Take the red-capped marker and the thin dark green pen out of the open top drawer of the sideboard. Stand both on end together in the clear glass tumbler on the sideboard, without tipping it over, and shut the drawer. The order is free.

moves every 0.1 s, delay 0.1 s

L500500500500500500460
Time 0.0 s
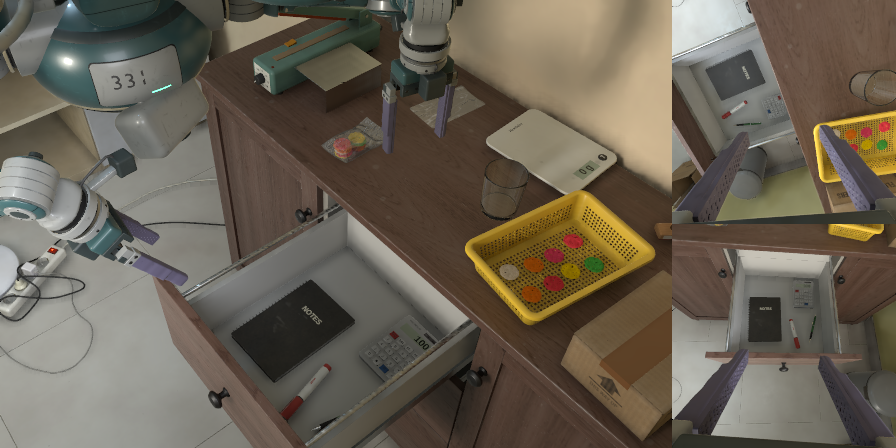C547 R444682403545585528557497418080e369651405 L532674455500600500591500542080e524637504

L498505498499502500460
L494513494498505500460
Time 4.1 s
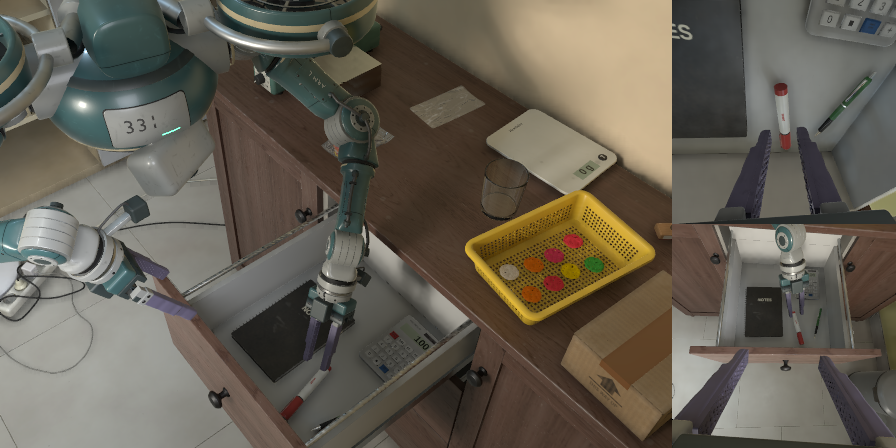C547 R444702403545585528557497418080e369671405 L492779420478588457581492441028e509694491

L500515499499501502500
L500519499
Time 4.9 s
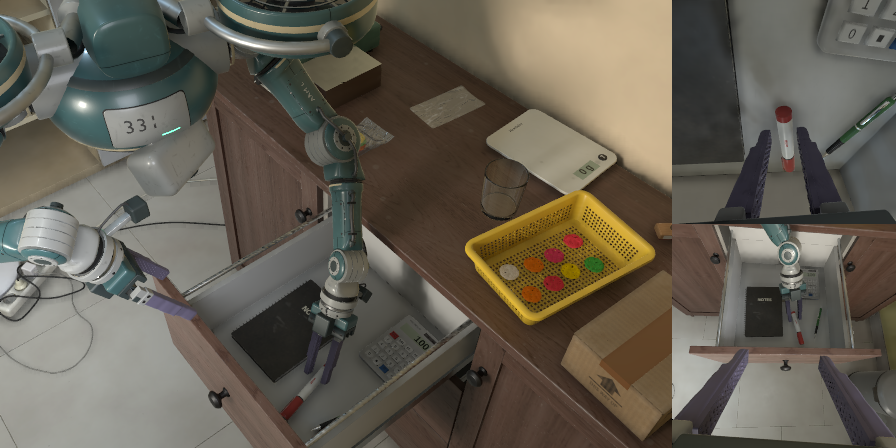C547 R444702403545585528557497418080e369671405 L493791420475587457580493441028e500701486

L500502500
hold
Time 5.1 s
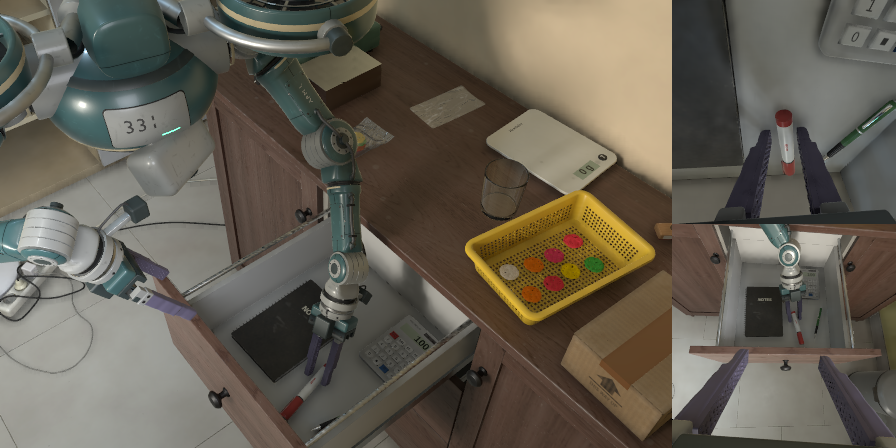C547 R444702403545585528557497418080e369671405 L493791419476587457580493441028e499701485

L500501500500500500472
hold
L500500500
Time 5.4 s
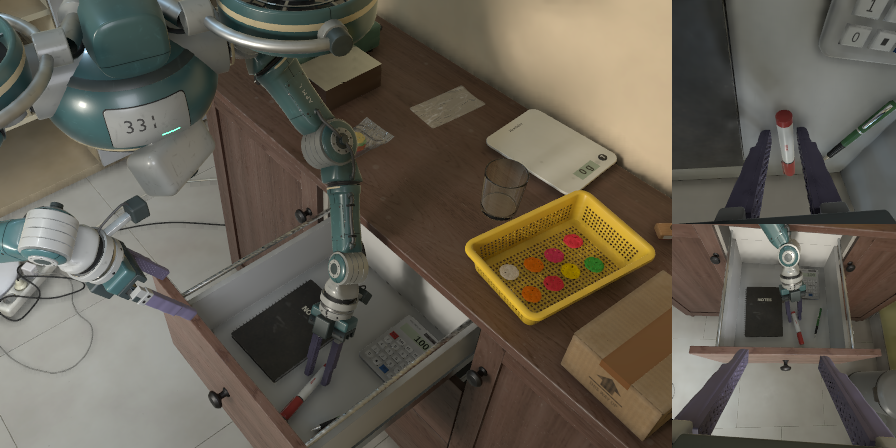C547 R444702403545585528557497418080e369671405 L493792419476587457580493441028e499701485

hold
hold
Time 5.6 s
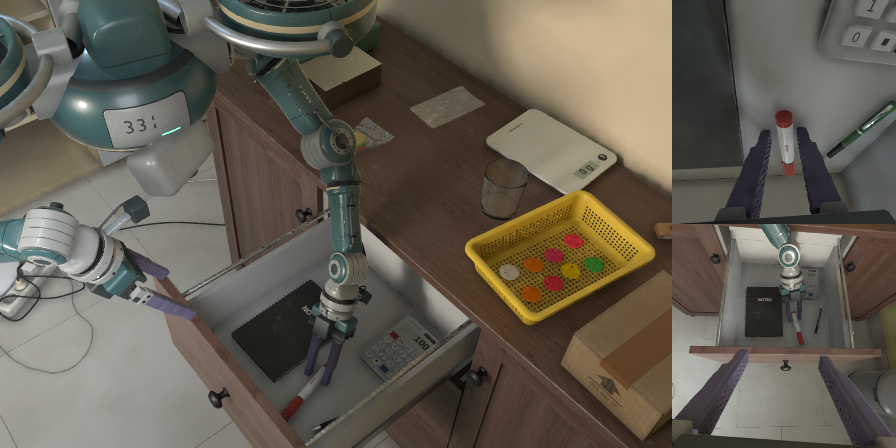C547 R444702403545585528557497418080e369671405 L493792419475587457580493441027e499701485

hold
hold
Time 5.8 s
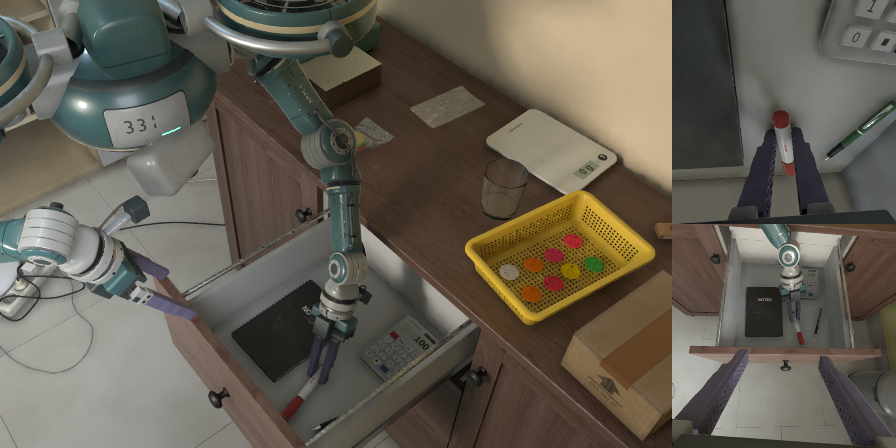C547 R444702403545585528557497418080e369671405 L493792419476587457580493441016e499701485

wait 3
L500492500
L500484500
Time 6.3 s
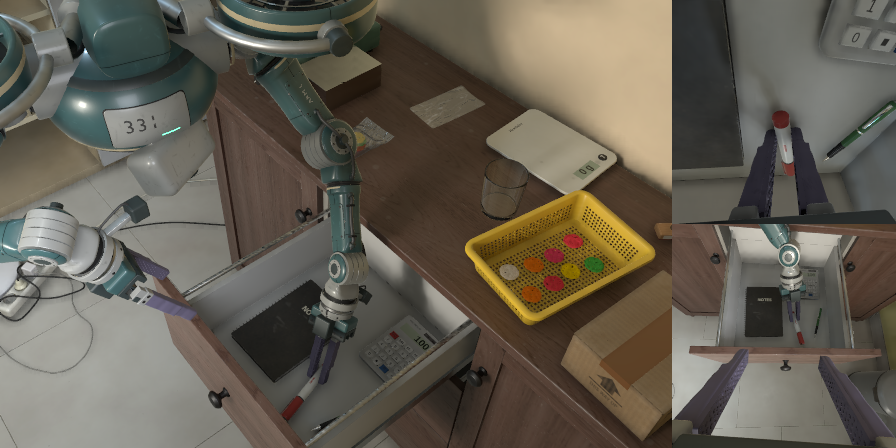C547 R444702403545585528557497418080e369671405 L493792419476587457580493441016e499701485

L501477500
L501471500
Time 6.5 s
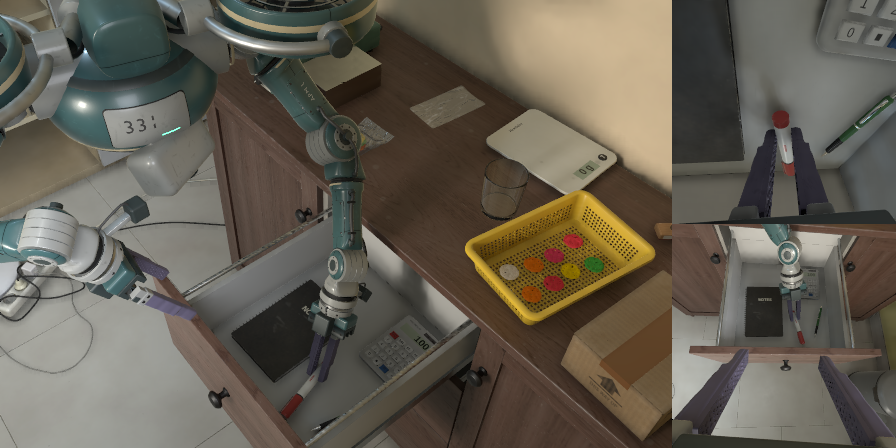C547 R444702403545585528557497418080e369671405 L493789419476587457580493441016e502700487

L501464500
L503458499
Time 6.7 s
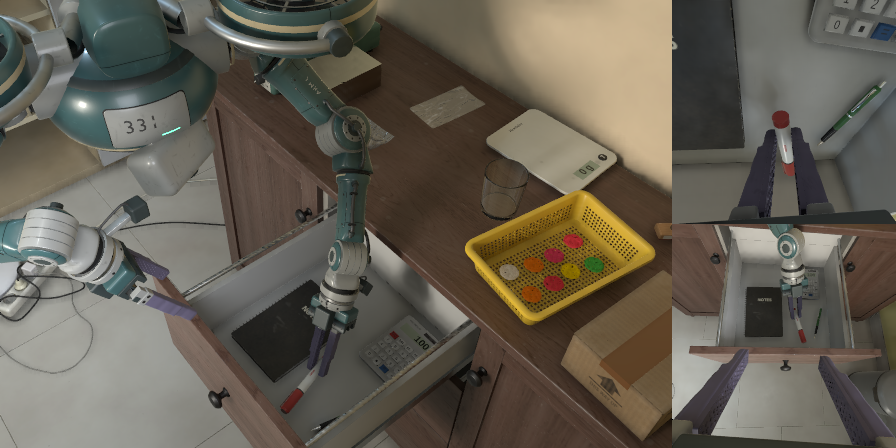C547 R444702403545585528557497418080e369671405 L493783419476587457580493441016e506696489

L507451498500502499500e522473509
L511448497502504497500
